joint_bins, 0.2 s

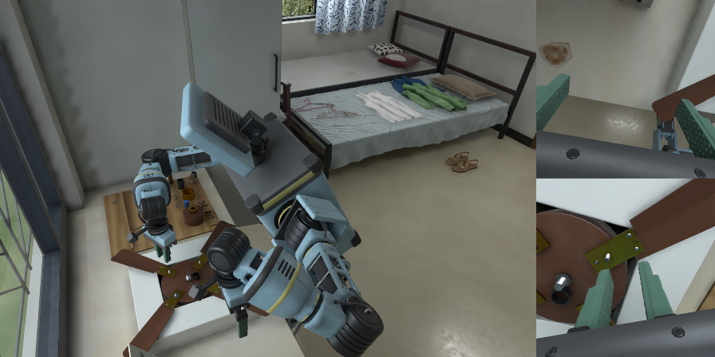R joints 113 15 -82 101 86 -97 -124, 450 -10 141, 1 0 -100, 49 -87 1, 28. L joints 145 83 -83 124 -66 116 -133, 334 400 306, 0 0 -100, 0 -100 0, 110. Torso joints 394. Base. Camera 479 947 1089, -32 -75 -58, -92 39 0

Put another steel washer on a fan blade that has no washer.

124 161 130 149 127 128 141 68 128 128 128 128 128 128 128 255 128 128 128 128
